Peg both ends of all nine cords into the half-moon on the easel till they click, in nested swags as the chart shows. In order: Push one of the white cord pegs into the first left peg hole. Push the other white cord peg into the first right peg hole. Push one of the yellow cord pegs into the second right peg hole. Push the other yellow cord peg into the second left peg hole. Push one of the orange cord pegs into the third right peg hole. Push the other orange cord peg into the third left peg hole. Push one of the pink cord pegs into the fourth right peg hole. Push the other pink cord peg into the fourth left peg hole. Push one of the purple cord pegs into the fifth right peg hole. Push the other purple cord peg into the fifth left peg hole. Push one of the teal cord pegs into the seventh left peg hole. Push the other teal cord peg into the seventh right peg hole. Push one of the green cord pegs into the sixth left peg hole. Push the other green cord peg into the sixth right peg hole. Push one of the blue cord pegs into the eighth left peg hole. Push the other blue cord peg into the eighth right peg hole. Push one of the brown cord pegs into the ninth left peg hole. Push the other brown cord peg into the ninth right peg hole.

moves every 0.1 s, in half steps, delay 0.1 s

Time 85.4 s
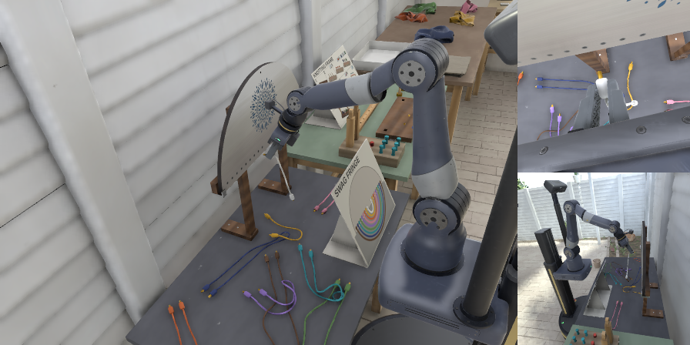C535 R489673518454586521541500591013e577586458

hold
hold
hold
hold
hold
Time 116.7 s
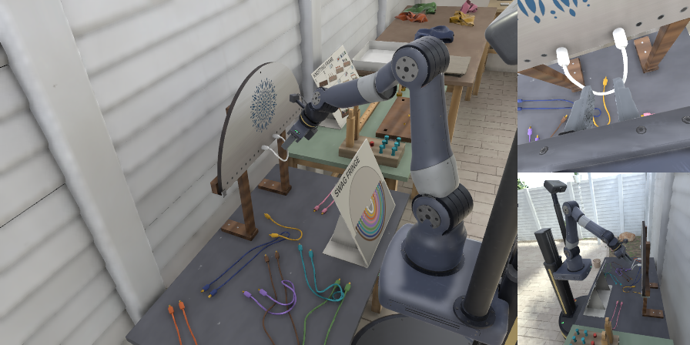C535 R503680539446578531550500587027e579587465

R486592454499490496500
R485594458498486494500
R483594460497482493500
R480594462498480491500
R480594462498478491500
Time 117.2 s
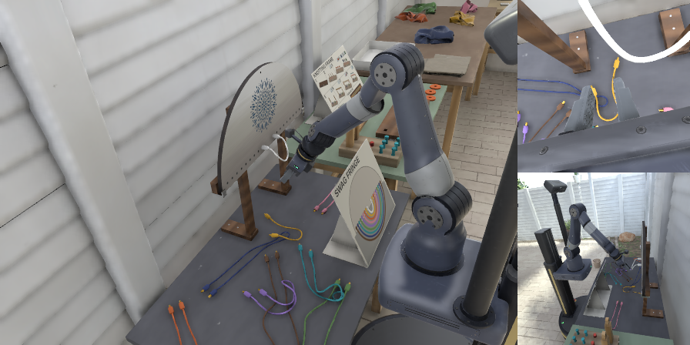C535 R499706527447582523539499592027e569592472

R480596462497478493500
R480594465498478494500
R479594468498476494500
R481592469499478496500
R481582477497482497500
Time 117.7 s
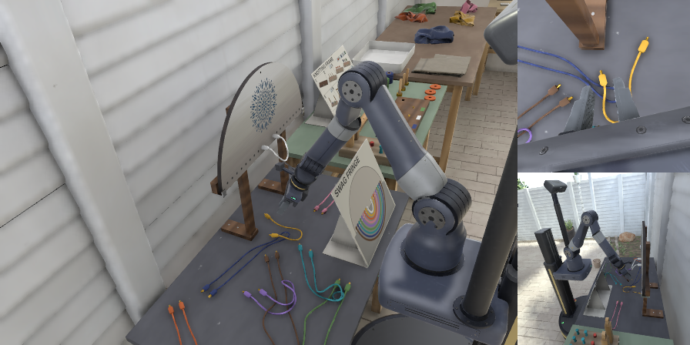C535 R493732518449586510519499598027e552605484

R485568484497486497500
R488552492499490498500
R493532498500494500500
R499516498
hold
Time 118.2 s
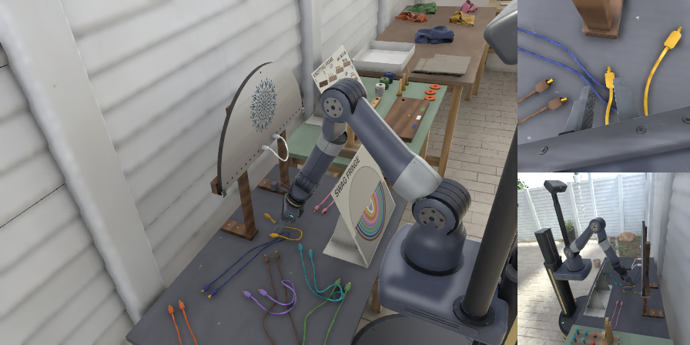C535 R489748515450587504509500600027e542618490

hold
hold
R488506504500498500496
R476516509
R470528511500496500500
R470536511
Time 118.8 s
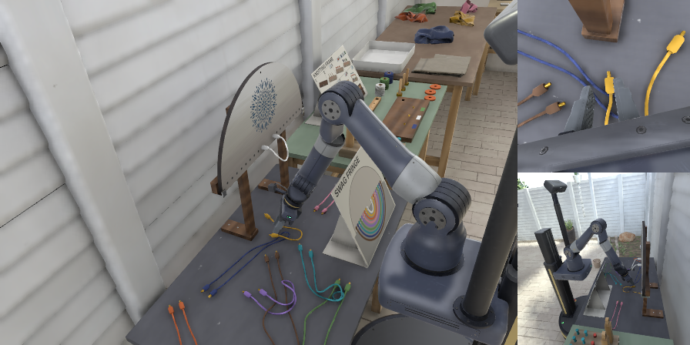C535 R486750516450587504508500600027e540621491

R479534506500498500500
R491528502
R498516501
R501508502
R503502500
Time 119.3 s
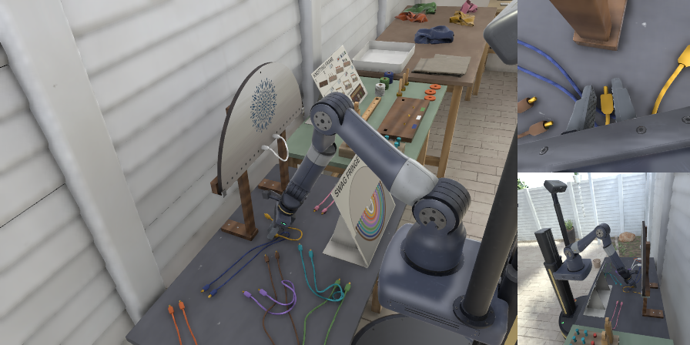C535 R481758517451587503506500600023e535629494

R507500499
R514498499
R517498499
R519498498
R517498499
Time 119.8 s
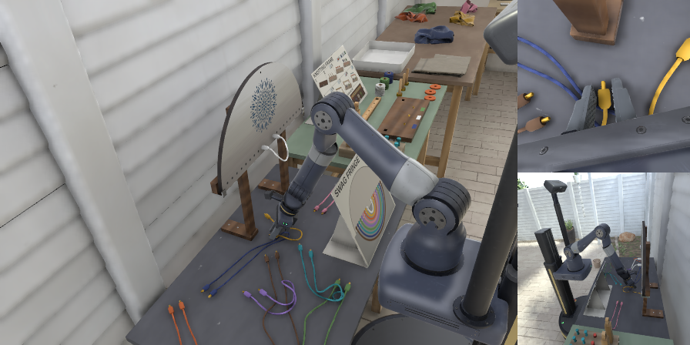C535 R484759517451587503506500600023e536629495

R513498500
R509500498
hold
hold
R503500500500500500477
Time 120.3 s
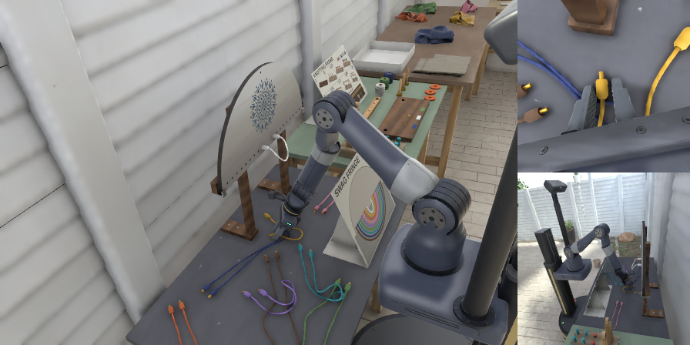C535 R486759517450587503506500600023e537628495

hold
R500498500
hold
R502496499
R502484499
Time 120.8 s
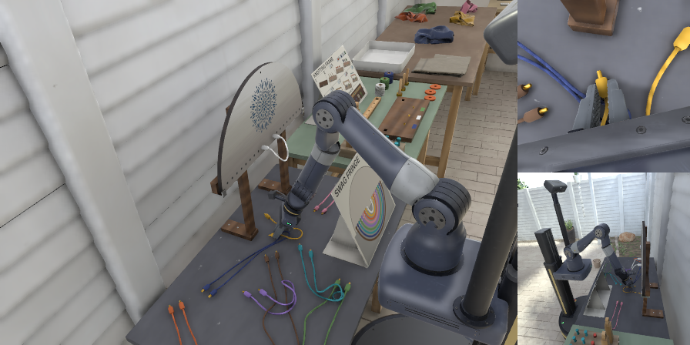C535 R486759517451587503506500600013e537628495

R502468499
R502446499
R501432502
R503444500
R503468500
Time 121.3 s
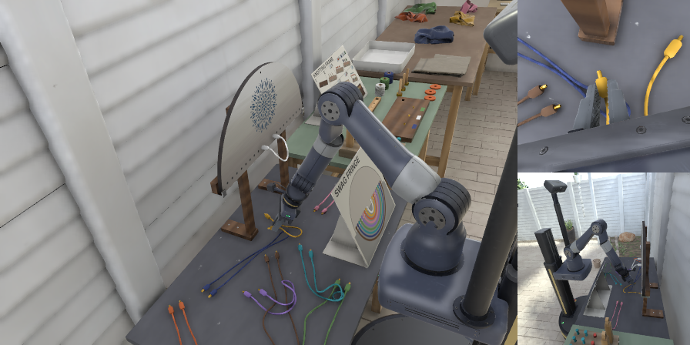C535 R486748517450587503506500600013e541620492

R502486499
hold
hold
hold
R506482508
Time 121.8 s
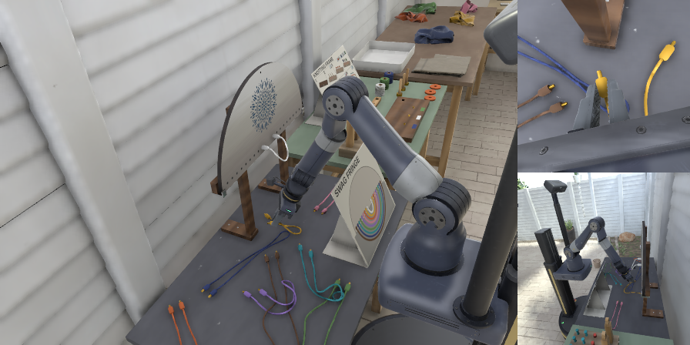C535 R487744517451587503506500600013e543617490

R514460517
R523440525
R531428532
R536418535500502497500
R540412537501506494500
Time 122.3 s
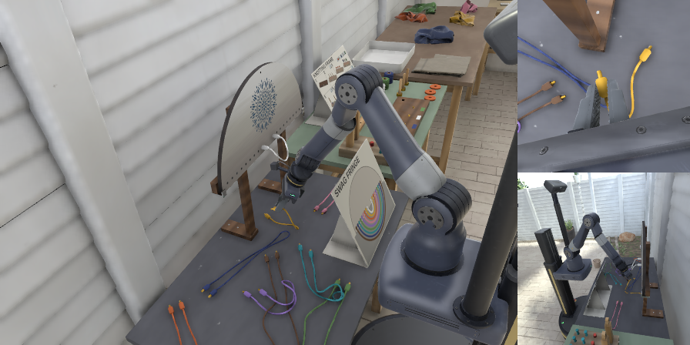C535 R492730523451587503506500600013e551609488

R543410540499512493500
R542412543498518488500
R539412546498522488500
R533412548500524490500
R529414551499524496500
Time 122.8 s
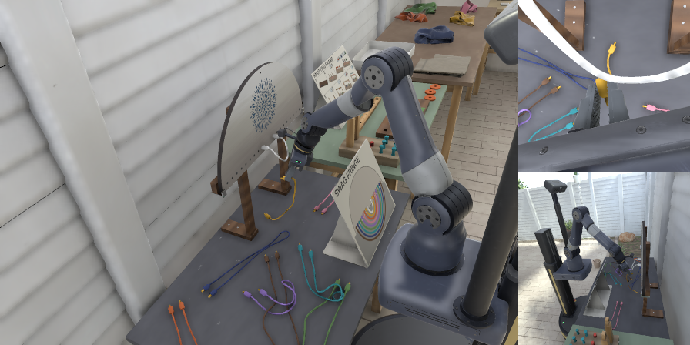C535 R503705535459591509521500598013e565597480

R525412554500524500500
R524412558503524503500
R516414559503524507500
R504428559503520507500
R490448554503516507500
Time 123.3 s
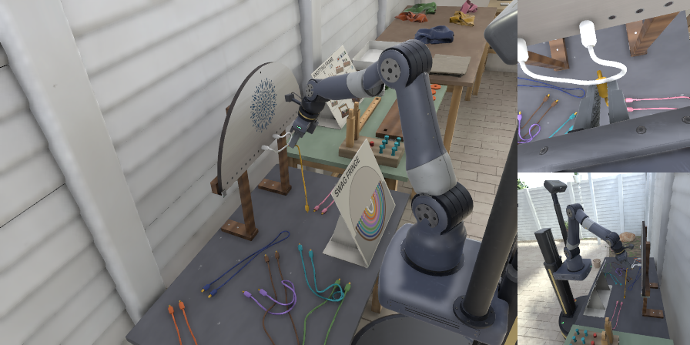C535 R509681550460590519543500590013e574592475

R480474539503510507500
R478494523504506505500
R482504512503504503500
R488504507
hold
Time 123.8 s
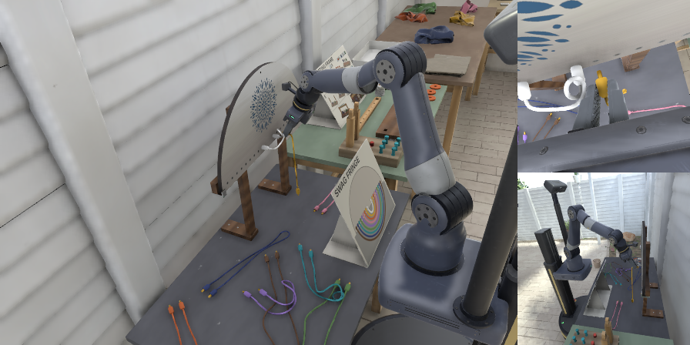C535 R504677558458587524549500587013e572594479

hold
hold
hold
hold
hold
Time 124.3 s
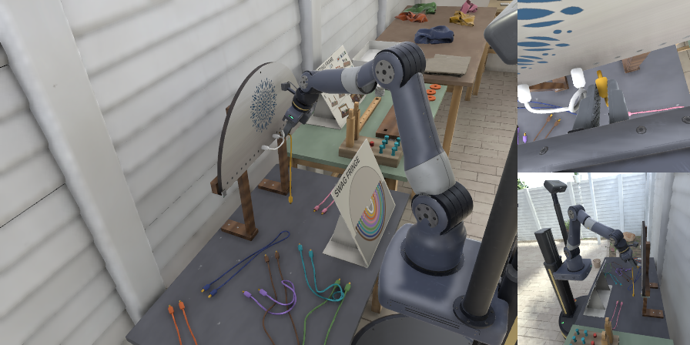C535 R504677559458587524549500587013e572594479

hold
R500500500
R496498501
R494498502
R493500503500502500500
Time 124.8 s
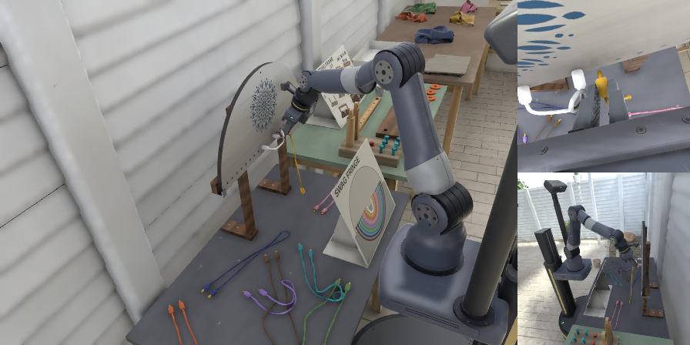C535 R503677559458587524549500587013e572594479

R493500503
R495498504
R497498503
R497498503
R495498504
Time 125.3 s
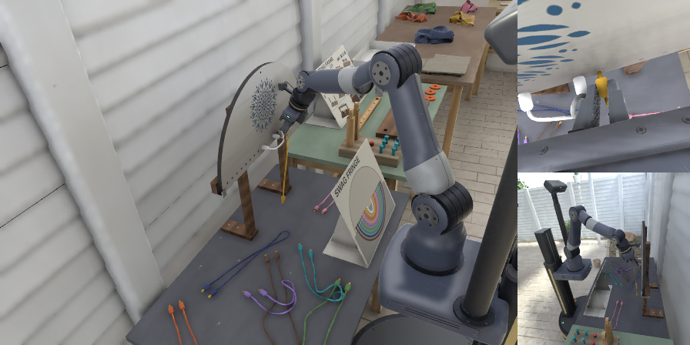C535 R501677560458587524550500587013e570595480

R493498503
R491498505
R491498505
R489498506
R488498507
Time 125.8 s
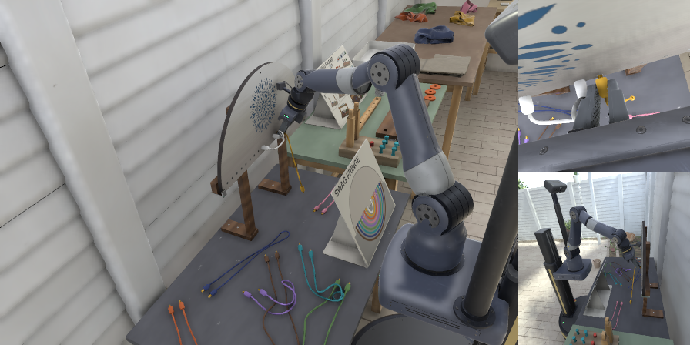C535 R500677561459588524550500587013e569596481

R486498508
R486498508
R486498508
hold
R488498507
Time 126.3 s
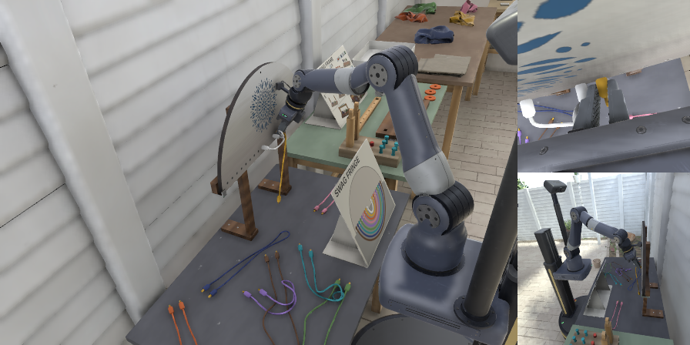C535 R499677561459588523550500587013e568597482

R494498505
R497498503
R503498500
hold
R502498499
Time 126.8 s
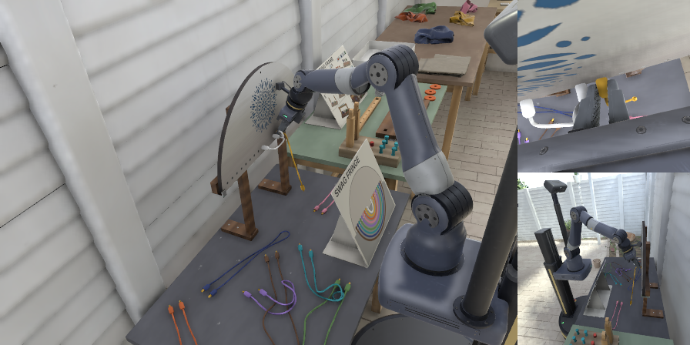C535 R499677561458588524550500587013e569596482

R502498499
hold
hold
hold
hold
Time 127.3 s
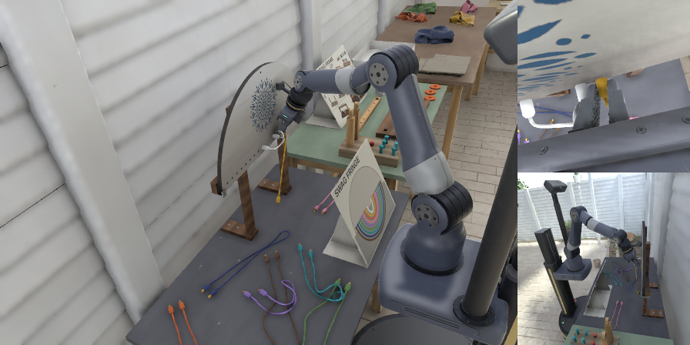C535 R499677561458587524550500587013e569596481

R504498499
hold
hold
hold
hold
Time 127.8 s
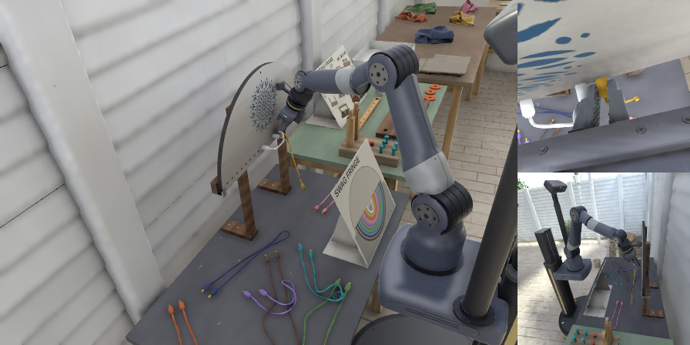C535 R499677561458587524550500587013e569596481

hold
hold
hold
hold
hold
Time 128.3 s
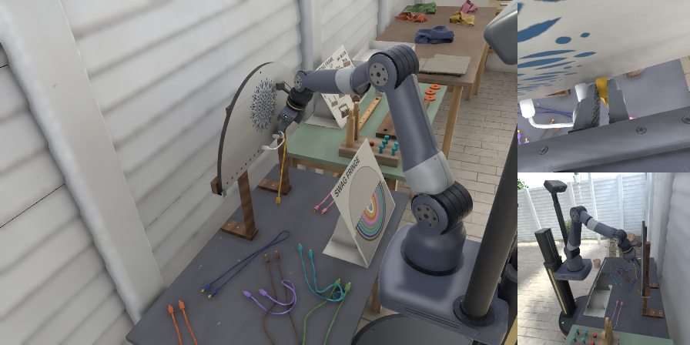C535 R499677561458587524550500587013e569596481

hold
hold
hold
hold
hold
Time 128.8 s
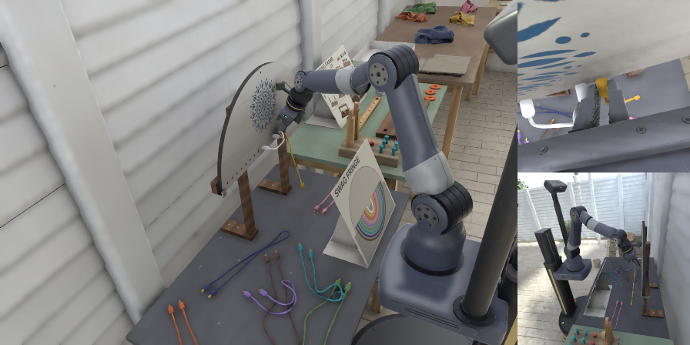C535 R499677561458587524550500587013e569596481

hold
hold
hold
hold
hold
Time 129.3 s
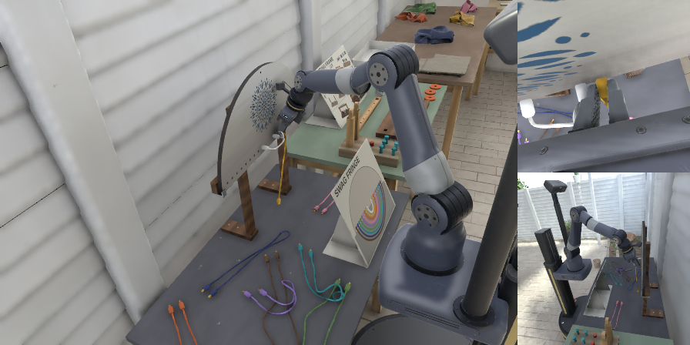C535 R499677561458587524550500587013e569596481

hold
hold
hold
hold
hold
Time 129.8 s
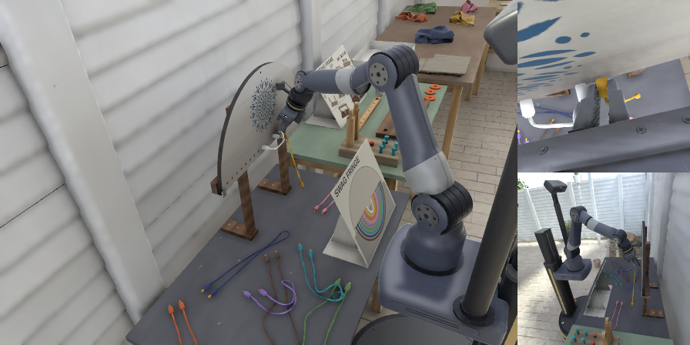C535 R499677561458587524550500587013e569596481

hold
hold
hold
hold
hold
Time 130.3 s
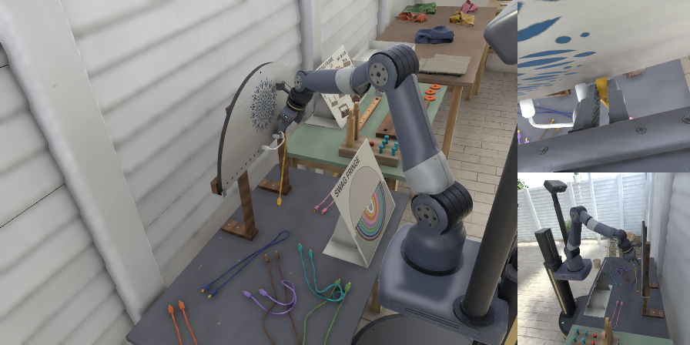C535 R499677561458587524550500587013e569596481

hold
hold
hold
hold
hold
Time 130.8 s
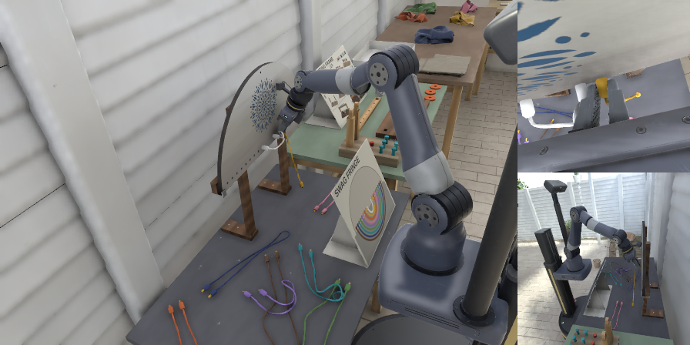C535 R499677561458587524550500587013e569596481

hold
hold
hold
hold
hold
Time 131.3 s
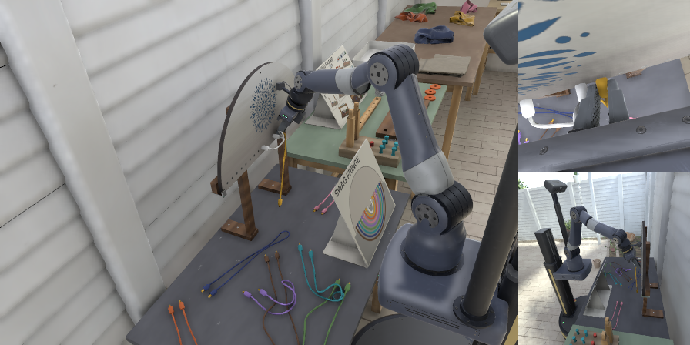C535 R499677561458587524550500587013e569596481

hold
hold
hold
hold
hold
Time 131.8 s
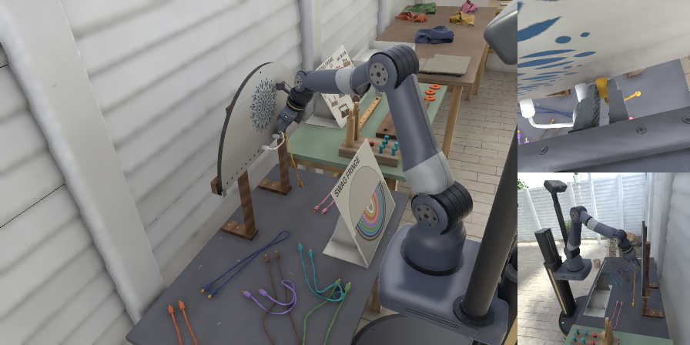C535 R499677561458587524550500587013e569596481

hold
hold
hold
hold
hold
